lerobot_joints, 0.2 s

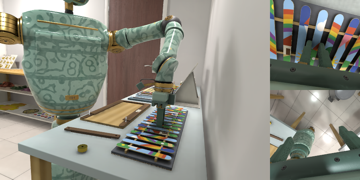R joints 124 52 -93 81 -130 138 158, 529 -355 324, 0 0 -100, 0 -100 0, 110. L joints -60 143 39 99 119 -58 104, 503 258 29, 0 0 -100, -62 78 0, 17. Torso joints 273. Base. Camera 946 -106 240, -86 48 -16, 48 87 5
{"right_j1.pos": 124.4, "right_j2.pos": 52.1, "right_j3.pos": -93.0, "right_j4.pos": 81.4, "right_j5.pos": -130.1, "right_j6.pos": 138.3, "right_j7.pos": 158.2, "right_grip.pos": 100, "left_j1.pos": -60.1, "left_j2.pos": 143.4, "left_j3.pos": 38.7, "left_j4.pos": 98.9, "left_j5.pos": 118.8, "left_j6.pos": -58.3, "left_j7.pos": 104.0, "left_grip.pos": 16, "t1.pos": 272.8, "forward.pos": 0.0, "left.pos": 0.0, "turn_left.pos": 0.0}

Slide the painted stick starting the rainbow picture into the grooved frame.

{"right_j1.pos": 124.4, "right_j2.pos": 52.1, "right_j3.pos": -93.0, "right_j4.pos": 81.4, "right_j5.pos": -130.1, "right_j6.pos": 138.3, "right_j7.pos": 158.2, "right_grip.pos": 100, "left_j1.pos": -60.0, "left_j2.pos": 143.3, "left_j3.pos": 38.6, "left_j4.pos": 99.0, "left_j5.pos": 118.6, "left_j6.pos": -58.1, "left_j7.pos": 104.1, "left_grip.pos": 13, "t1.pos": 272.8, "forward.pos": 0.1, "left.pos": 0.0, "turn_left.pos": 0.0}
